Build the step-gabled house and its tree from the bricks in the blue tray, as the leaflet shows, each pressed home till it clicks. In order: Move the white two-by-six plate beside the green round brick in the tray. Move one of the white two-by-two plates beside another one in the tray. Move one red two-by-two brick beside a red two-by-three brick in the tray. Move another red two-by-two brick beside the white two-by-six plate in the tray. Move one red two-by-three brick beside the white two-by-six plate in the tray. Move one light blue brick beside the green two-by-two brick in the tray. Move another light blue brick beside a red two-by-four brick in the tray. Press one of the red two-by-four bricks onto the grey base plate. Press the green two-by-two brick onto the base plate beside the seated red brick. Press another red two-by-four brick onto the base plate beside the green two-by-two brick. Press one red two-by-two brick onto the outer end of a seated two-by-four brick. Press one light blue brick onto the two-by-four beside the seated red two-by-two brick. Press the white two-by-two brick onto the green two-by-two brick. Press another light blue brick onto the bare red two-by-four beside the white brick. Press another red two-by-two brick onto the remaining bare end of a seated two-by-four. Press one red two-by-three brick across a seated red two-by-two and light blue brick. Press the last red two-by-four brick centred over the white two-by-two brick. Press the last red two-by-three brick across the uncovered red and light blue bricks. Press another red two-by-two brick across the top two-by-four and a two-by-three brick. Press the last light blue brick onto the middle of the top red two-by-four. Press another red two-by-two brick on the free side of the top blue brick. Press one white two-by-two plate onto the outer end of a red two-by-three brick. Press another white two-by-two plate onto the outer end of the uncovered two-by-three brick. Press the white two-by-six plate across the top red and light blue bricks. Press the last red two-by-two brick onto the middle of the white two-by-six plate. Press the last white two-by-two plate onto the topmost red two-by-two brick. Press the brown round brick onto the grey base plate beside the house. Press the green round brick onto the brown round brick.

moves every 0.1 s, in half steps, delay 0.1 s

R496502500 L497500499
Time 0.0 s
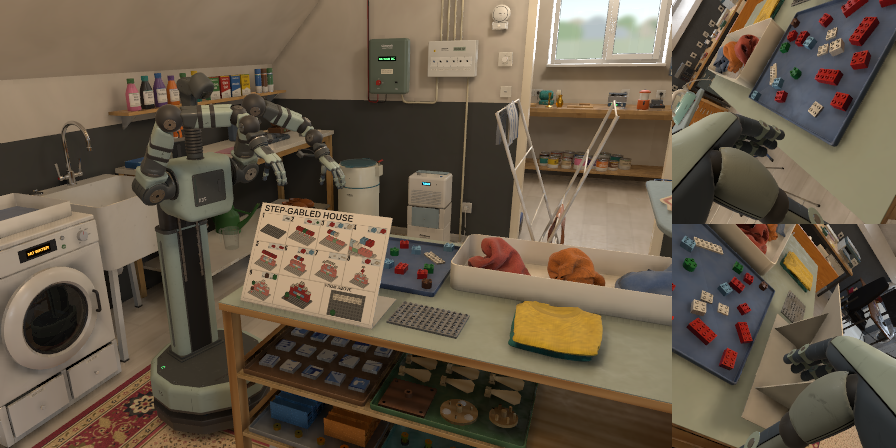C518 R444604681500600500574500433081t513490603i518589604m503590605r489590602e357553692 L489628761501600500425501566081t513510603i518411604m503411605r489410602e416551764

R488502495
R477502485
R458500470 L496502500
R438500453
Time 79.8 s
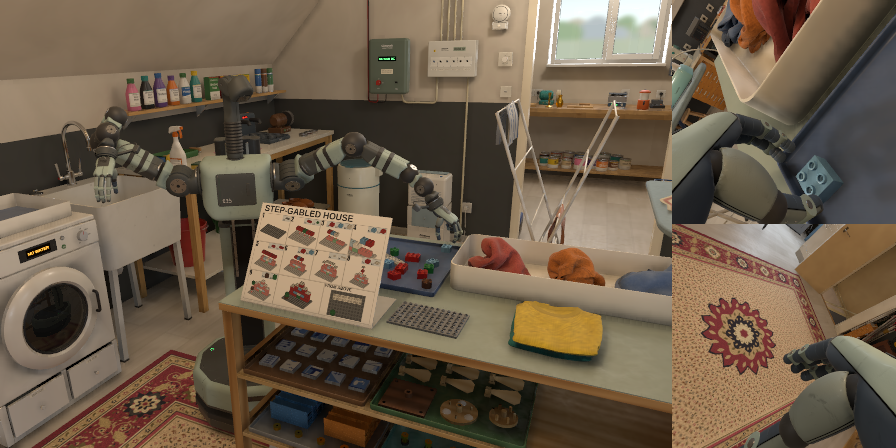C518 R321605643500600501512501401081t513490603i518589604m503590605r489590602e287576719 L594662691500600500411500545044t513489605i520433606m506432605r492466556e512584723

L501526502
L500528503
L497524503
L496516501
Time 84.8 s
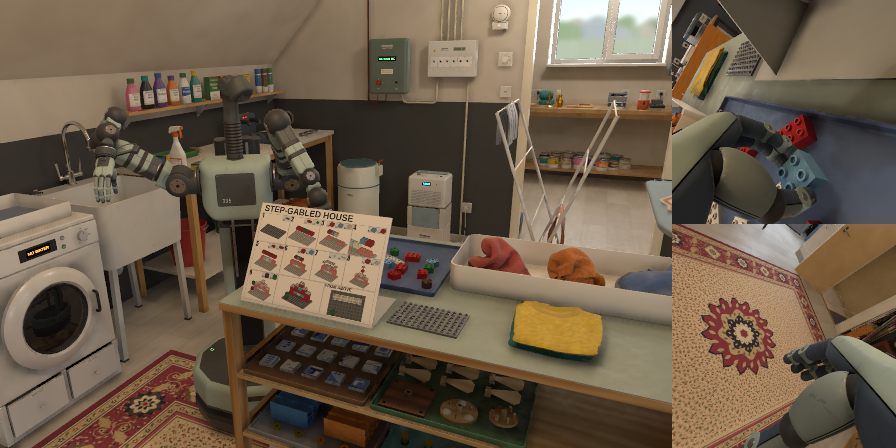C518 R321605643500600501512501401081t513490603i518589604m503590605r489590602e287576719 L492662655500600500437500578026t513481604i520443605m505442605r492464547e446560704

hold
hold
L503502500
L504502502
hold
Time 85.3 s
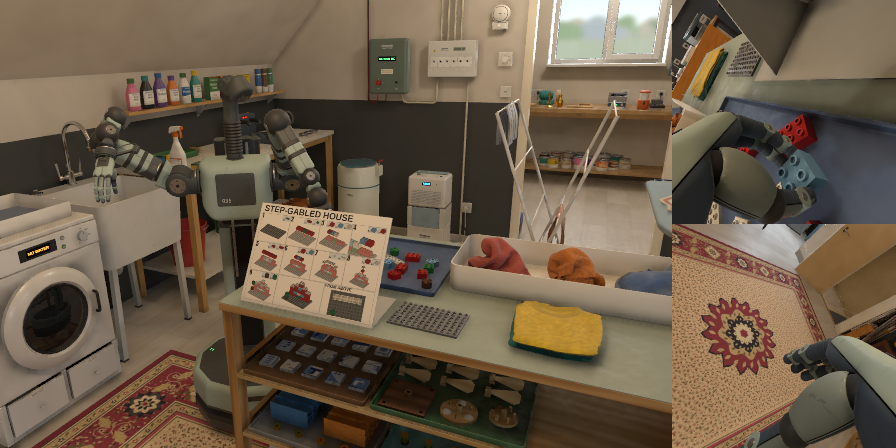C518 R321605643500600501512501401081t513490603i518589604m503590605r489590602e287576719 L493662655500600500437500578026t513481604i520443605m505442605r492464547e447560704

hold
hold
L498508501
L498514501
L498522501
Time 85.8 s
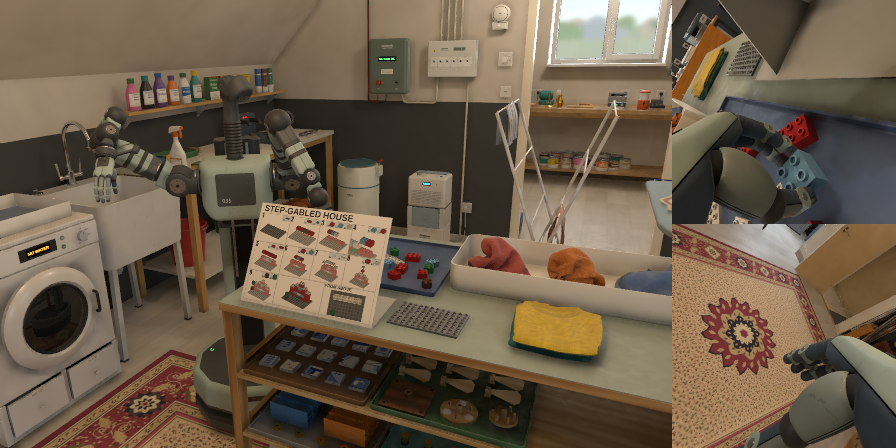C518 R321605643500600501512501401081t513490603i518589604m503590605r489590602e287576719 L493663655500600500437500578026t513481604i520443605m505442605r492464547e447561703

L500526503497500500500
L500526503
L500522503
L501516502
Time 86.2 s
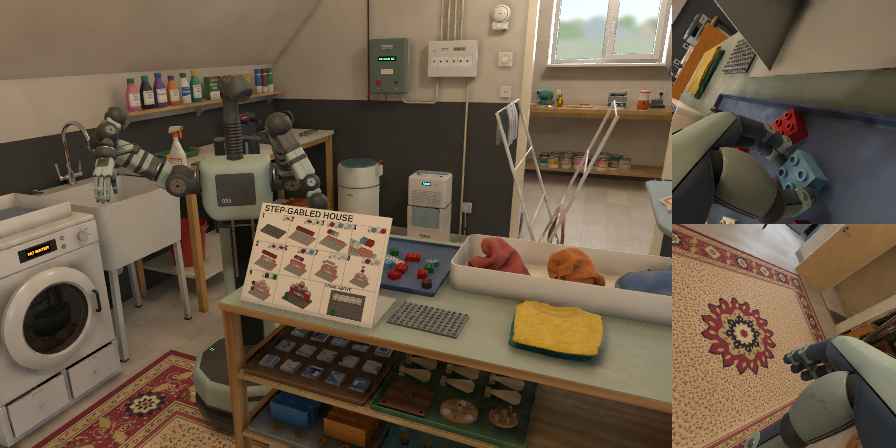C518 R321605643500600501512501401081t513490603i518589604m503590605r489590602e287576719 L492668655500600499437500578026t513481604i520443605m505442605r492464547e448564700

L501512502
hold
hold
hold
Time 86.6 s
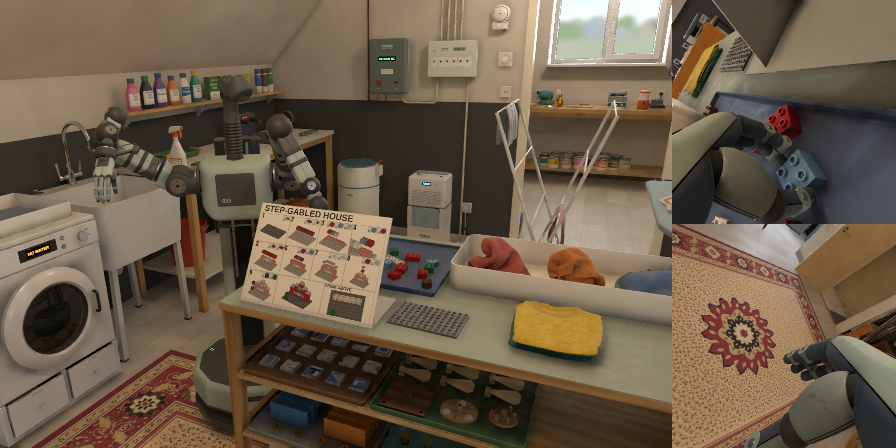C518 R321605643500600501512501401081t513490603i518589604m503590605r489590602e287576719 L492670655500600499437501578028t512483604i520442605m506441605r492464547e448564699

Lt502485497i498508498m500507498
Lt500495499i499503499m500502499
Lt500501500i500499500m500499500
hold
Li501499500m500499500
Lt500501500i500499500m500499500
Lt500503500i500497500m500497500
Lt500507500i500493500m500493500r500501502
Li500492500m500493500r500502505
Lt500503500i500495500r500502507
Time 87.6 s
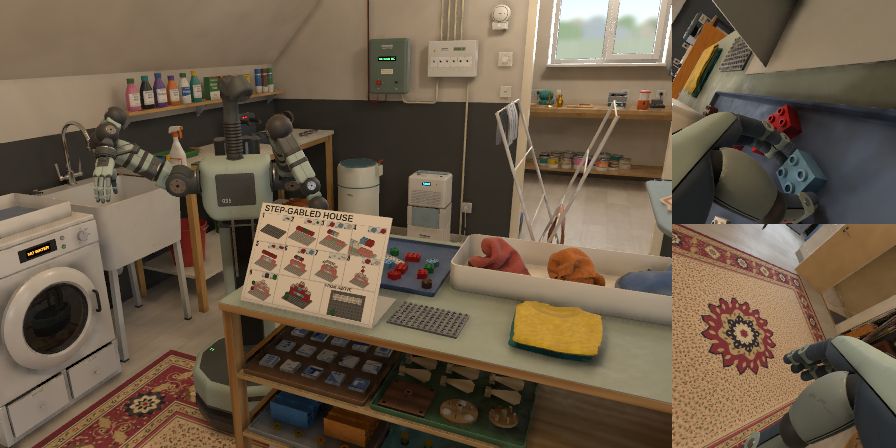C518 R321605643500600501512501401081t513490603i518589604m503590605r489590602e287576719 L492670655500600499437501578041t512489604i521435605m506435605r492465549e448564699

hold
Lr500500504
L500498503
L500490503
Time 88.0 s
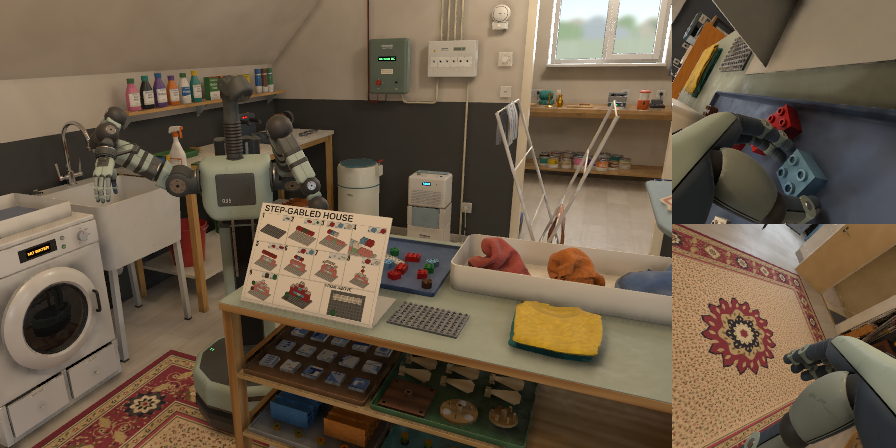C518 R321605643500600501512501401081t513490603i518589604m503590605r489590602e287576719 L492669655500600499437501578044t512489604i520433605m506433605r492466555e448564699

L502480499
L511470491500510500500
L520464480500522500500
L532474467501530502500e545490512
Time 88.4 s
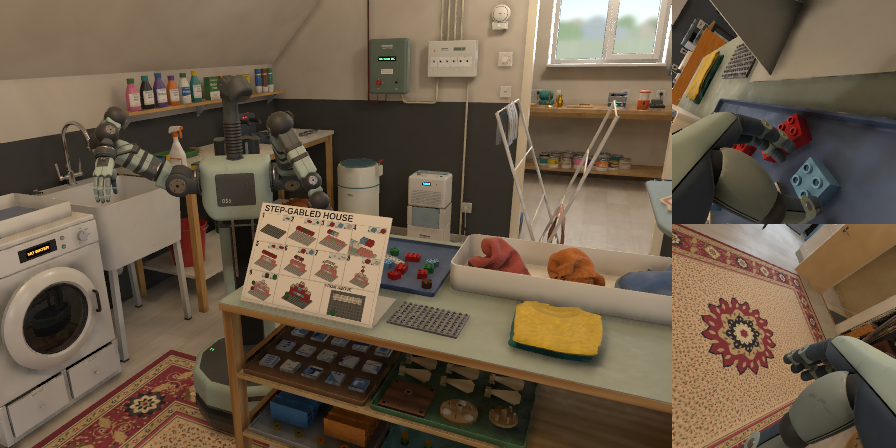C518 R321605643500600501512501401081t513490603i518589604m503590605r489590602e287576719 L494663653500600500443501582044t512489604i520433605m506433605r492466555e451561703

L538490459501534502500
L540500457500532500500
L535502464500526500500
L523504477500520500500
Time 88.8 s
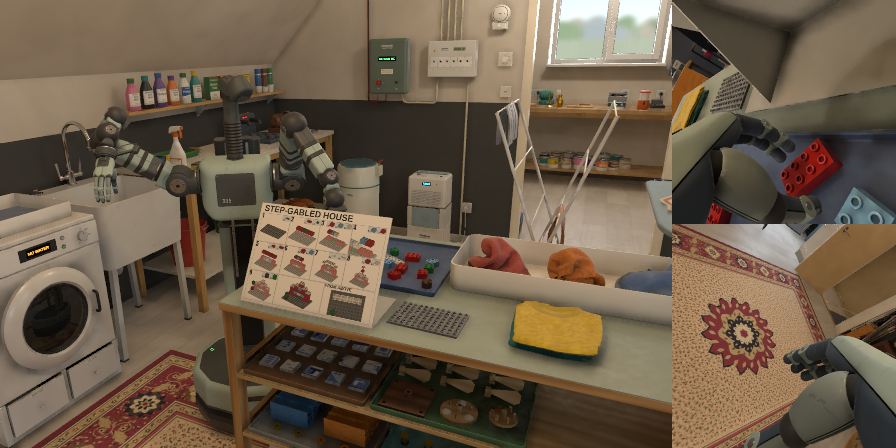C518 R321605643500600501512501401081t513490603i518589604m503590605r489590602e287576719 L502662644500600501464499593044t512489604i520433605m506433605r492466555e463563701

L511506488497512500500
L505504496497506500500
hold
hold
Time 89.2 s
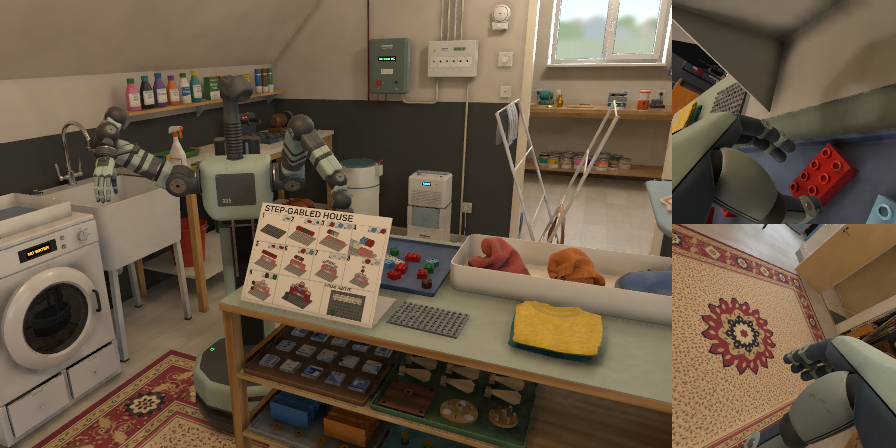C518 R321605643500600501512501401081t513490603i518589604m503590605r489590602e287576719 L504662642500600500469500595044t512489604i520433605m506433605r492466555e466565701

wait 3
L498502501
hold
hold
L498500501
hold
L498502501
L498510501
L497518503
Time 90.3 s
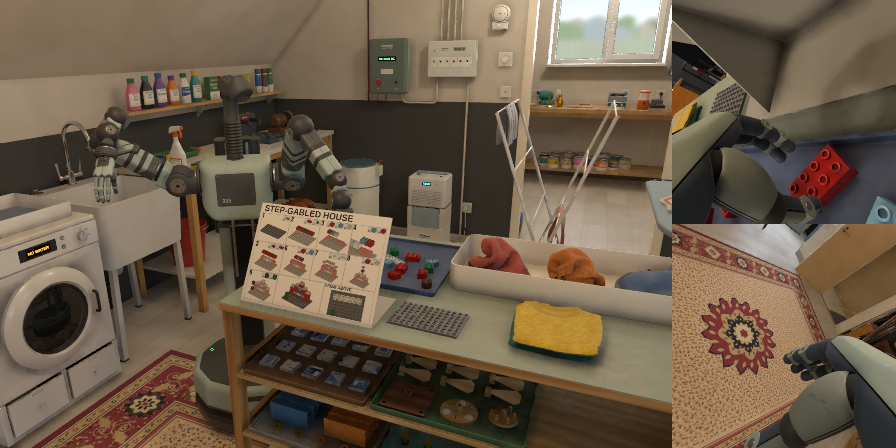C518 R321605643500600501512501401081t513490603i518589604m503590605r489590602e287576719 L504663642500600500469500595044t512489604i520433605m506433605r492466555e466565700

L498526501
L498530501
L500526503
L500516503500500500500
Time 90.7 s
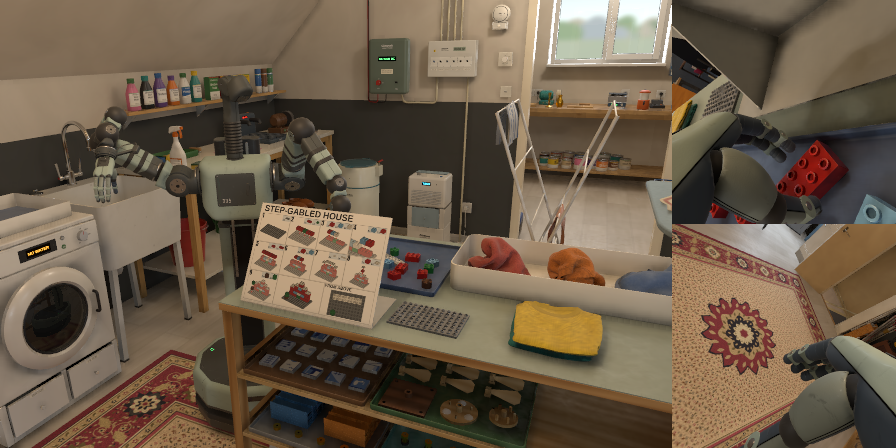C518 R321605643500600501512501401081t513490603i518589604m503590605r489590602e287576719 L503668642500600500469500595044t512489604i520433605m506433605r492466555e468568698

L500510503
hold
hold
hold
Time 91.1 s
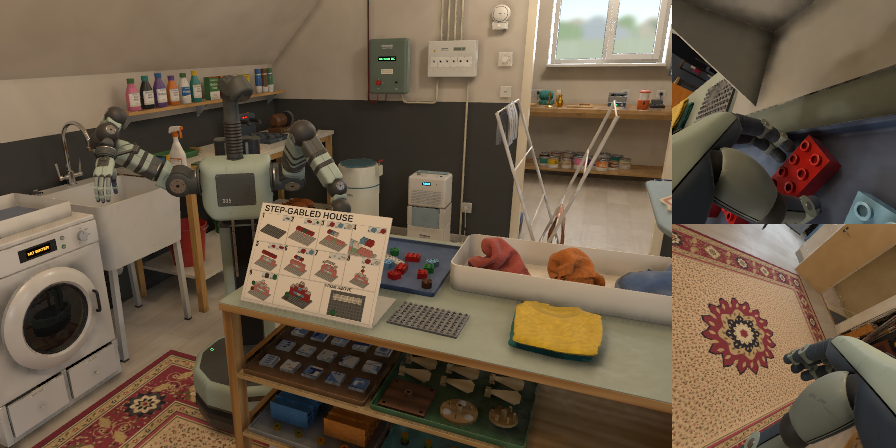C518 R321605643500600501512501401081t513490603i518589604m503590605r489590602e287576719 L503670642500600500469500595044t512489604i520433605m506433605r492466555e468569697

Lt500496500i499504500m500504500
Lt500495500i499505500m500505500
Lt500495500i500505500m500505500
Lt500495500i500505500m500505500
Lt500496500i500505500m500505500
Lt500496500i500505500m500505500
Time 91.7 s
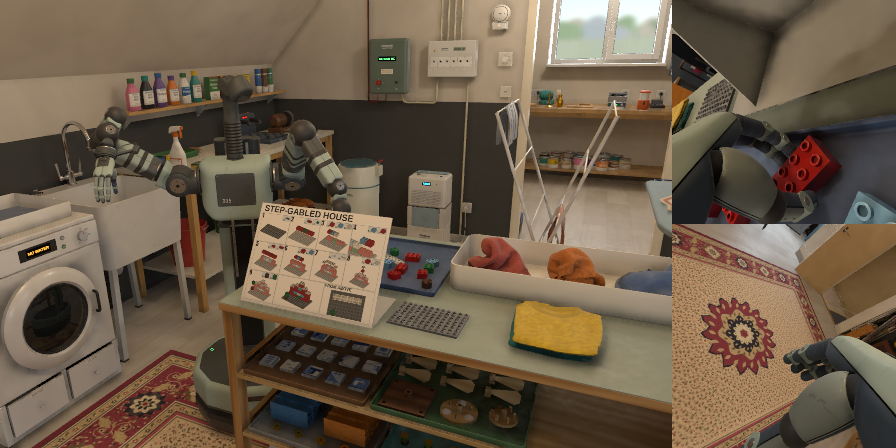C518 R321605643500600501512501401081t513490603i518589604m503590605r489590602e287576719 L503670642500600500469500595031t512483605i520439605m506439605r492466555e468569697

Lt500501500i500506500m500505500
Lt501496499i500502499m500502499
Lt501488497i499504498m499504498r500500498
Lt502479495i499506498m499506497
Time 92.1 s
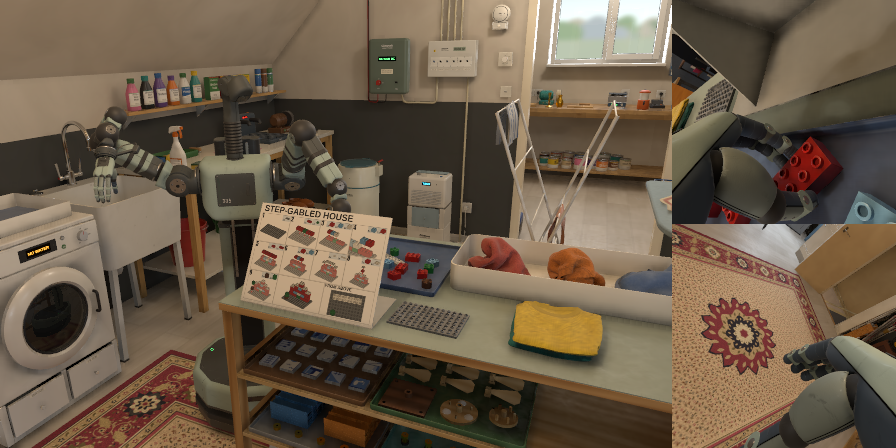C518 R321605643500600501512501401081t513490603i518589604m503590605r489590602e287576719 L503669642500600500469500595029t512484605i520443605m506442605r492466555e468569697

Li499508498m499507497r500500497
Li499509498m500508497
Li499510498m500509497r500500498
Lr500500498
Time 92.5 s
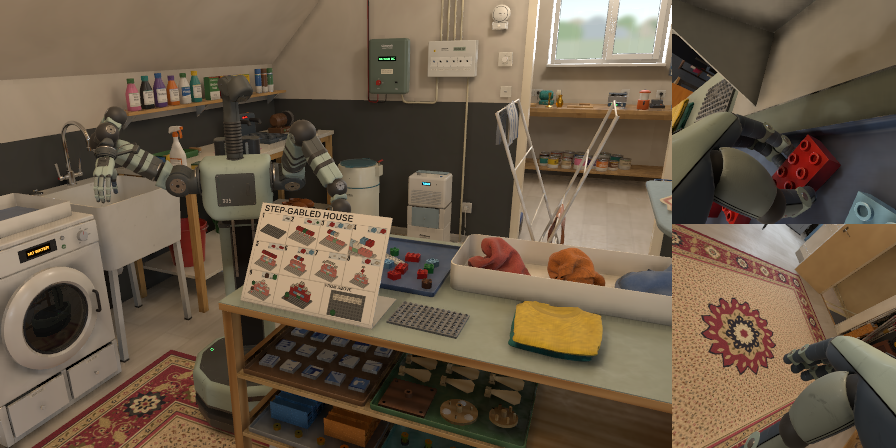C518 R321605643500600501512501401081t513490603i518589604m503590605r489590602e287576719 L503670642500600500469500595027t513481604i520442605m505442605r492466552e468569697

Lr500500498
L500494500
L500486500t501482495r500500498
L500480503500494500500
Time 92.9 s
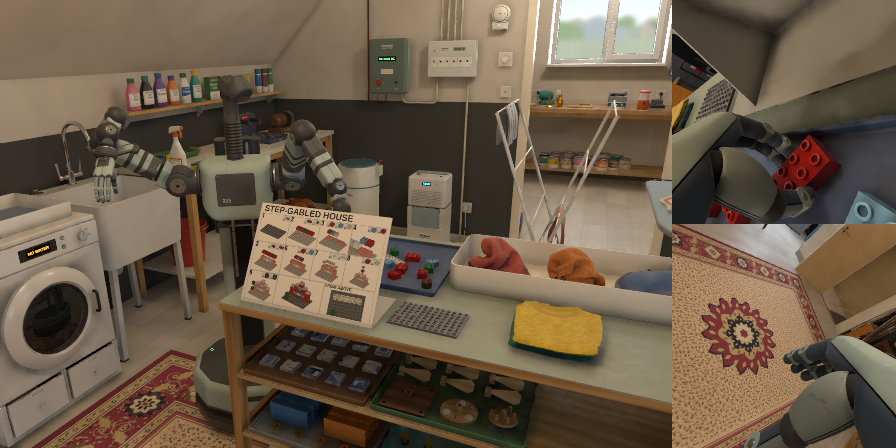C518 R321605643500600501512501401081t513490603i518589604m503590605r489590602e287576719 L503669642500600500469500595026t513481604i520442605m505442605r492466550e468568698

L500478503500482500500
L503480503500472500500r500499499
L505484506500466500500
L508488509502464499500
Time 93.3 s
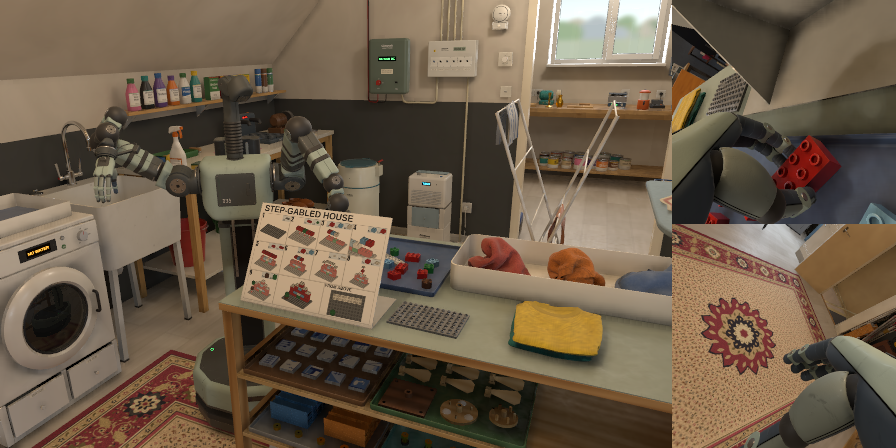C518 R321605643500600501512501401081t513490603i518589604m503590605r489590602e287576719 L504664642500600500455500589026t512481604i520442605m505442605r492465548e462565699

L511492509502466499500r500499499
L514496509500466500500
L515498511499466498500
L513500512499468498500
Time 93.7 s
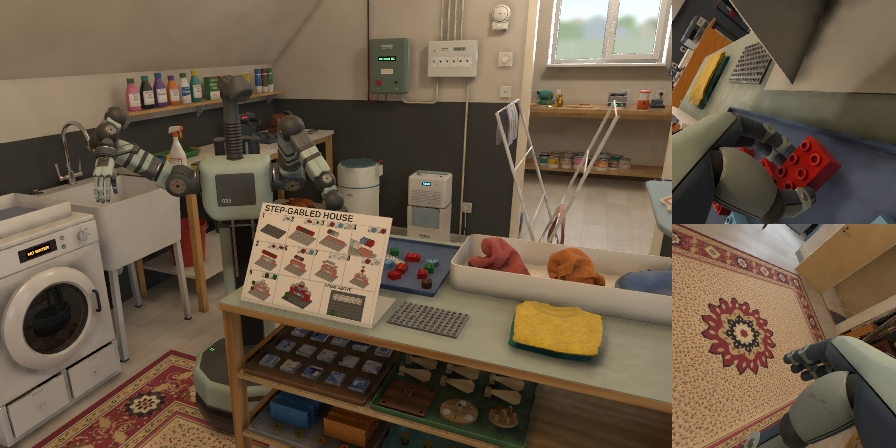C518 R321605643500600501512501401081t513490603i518589604m503590605r489590602e287576719 L506662644500600500434500575026t512481604i520442605m505442605r492464547e457565699

L511502509500470500500
L507502508502478499500
L503502503
L500502503500498500500
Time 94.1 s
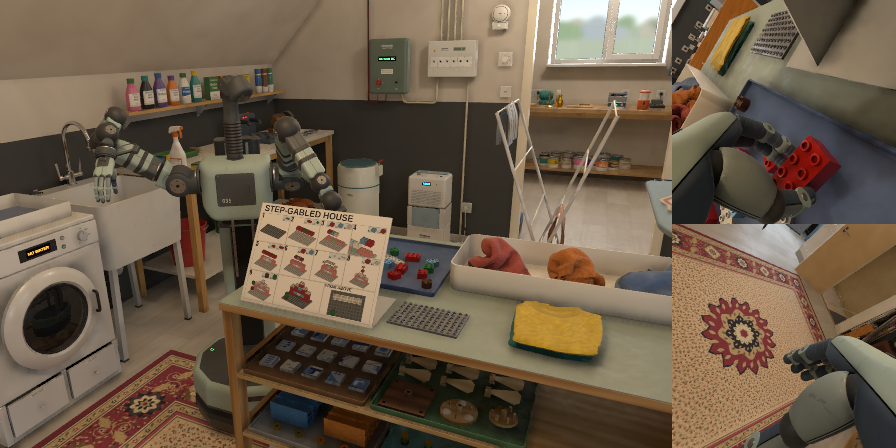C518 R321605643500600501512501401081t513490603i518589604m503590605r489590602e287576719 L508662646500600500421500561026t512481604i520442605m505442605r492464547e454566698

hold
hold
L501508502
L500514500500502500500
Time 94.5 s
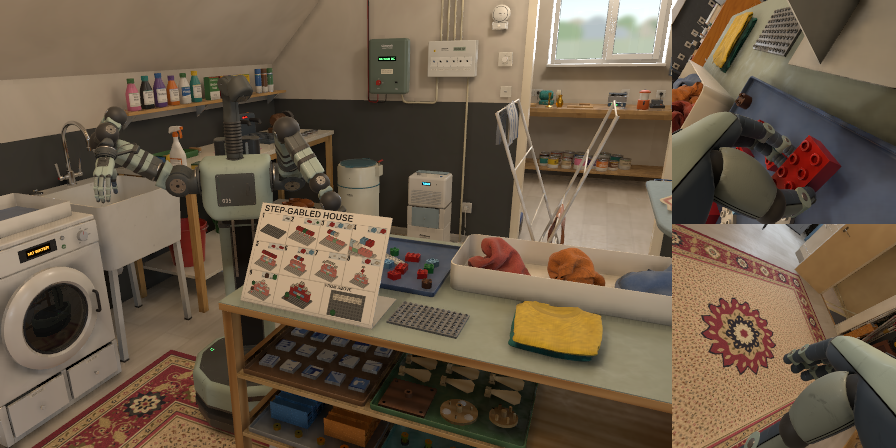C518 R321605643500600501512501401081t513490603i518589604m503590605r489590602e287576719 L508662646500600500421500561026t512481604i520442605m505442605r492464547e455566697

L500522500
L500526503
L500526503
L500524503
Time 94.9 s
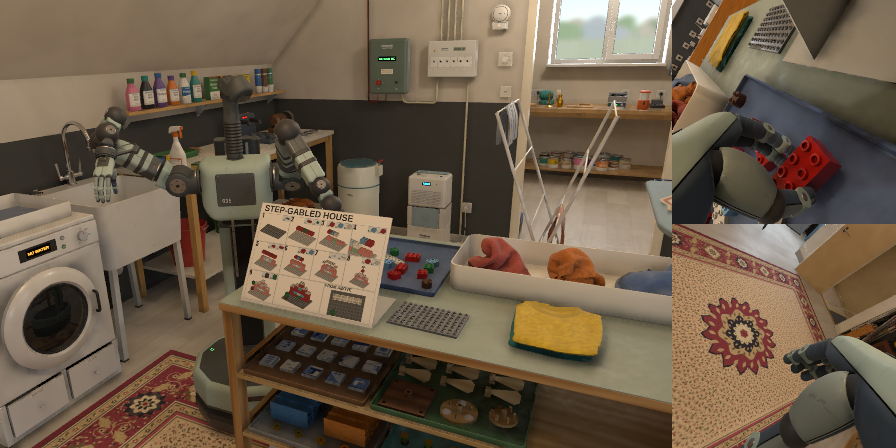C518 R321605643500600501512501401081t513490603i518589604m503590605r489590602e287576719 L508667646500600500421500561026t512481604i520442605m505442605r492464547e456569695

L501516502
L501510502
L500506503
hold
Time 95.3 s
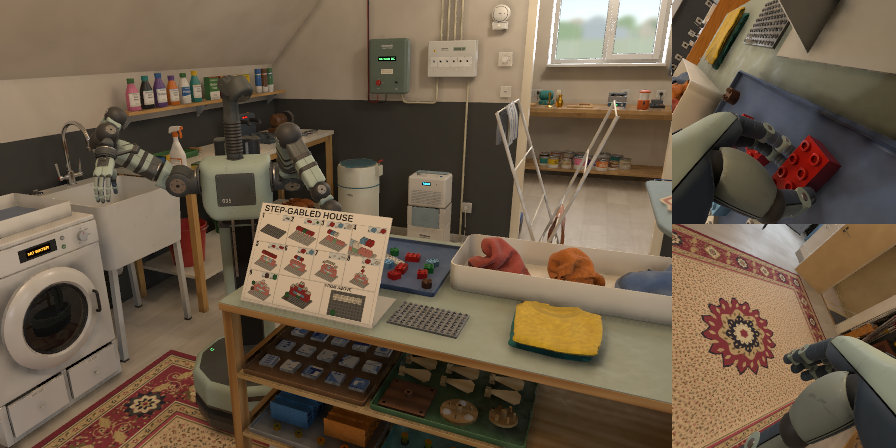C518 R321605643500600501512501401081t513490603i518589604m503590605r489590602e287576719 L508670645500600500421500561026t512481604i520442605m505442605r492464547e456570694

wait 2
Lt500491498i499505499m500504499
Lt500501500i500501500m500501500
Li500499500m500499500
hold
Lt501500500i500499500m500499500
Lt500501500i500499500m500499500
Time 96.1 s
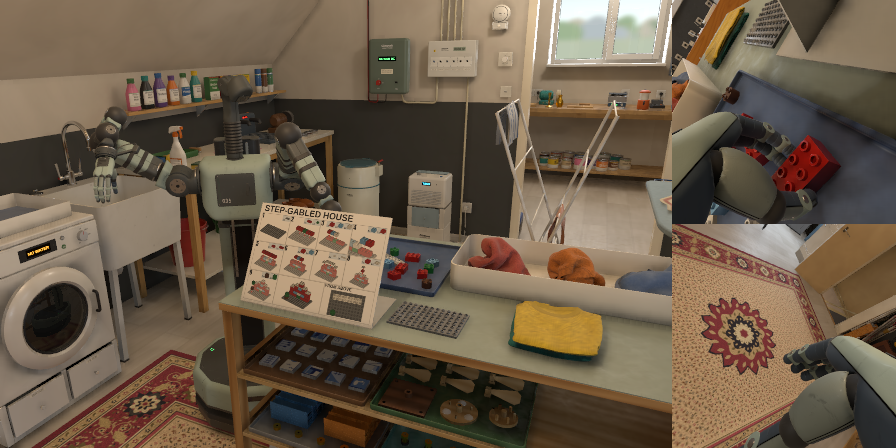C518 R321605643500600501512501401081t513490603i518589604m503590605r489590602e287576719 L508670646500600500421500561031t512483604i520440606m505440605r492464547e456570694

Lt500505500i500494500m500494500
Lt500508500i500491500m500492500r500501504
Lt500505500i500493500
Li500497500m500497500r500501505
Lr500501505
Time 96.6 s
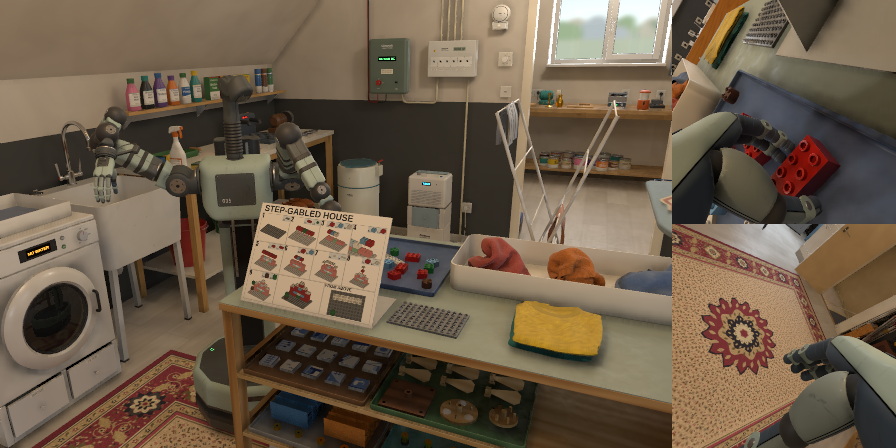C518 R321605643500600501512501401081t513490603i518589604m503590605r489590602e287576719 L508670646500600500421500561044t512489604i520432606m505432605r492465551e456570694

hold
L500494500
L500484500
L501468502
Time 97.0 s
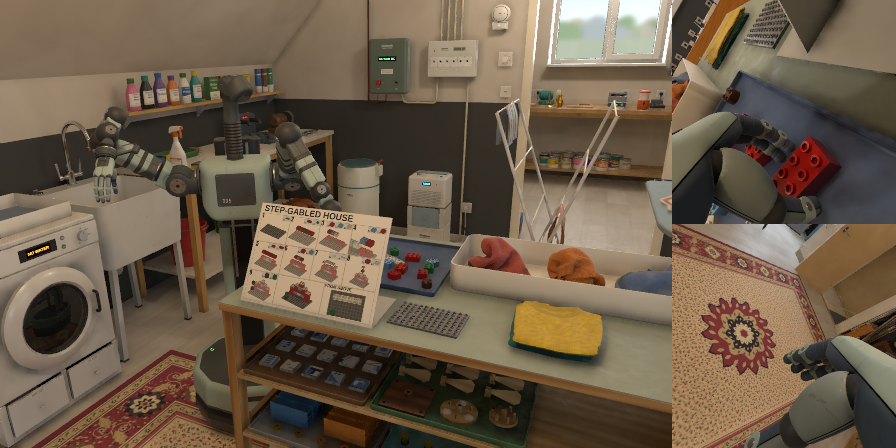C518 R321605643500600501512501401081t513490603i518589604m503590605r489590602e287576719 L508668645500600500421500561044t512490604i520432606m505432605r492466555e456569695

L500452503
L500434503498496501500
L501416504500488500500
L502406509500480500500
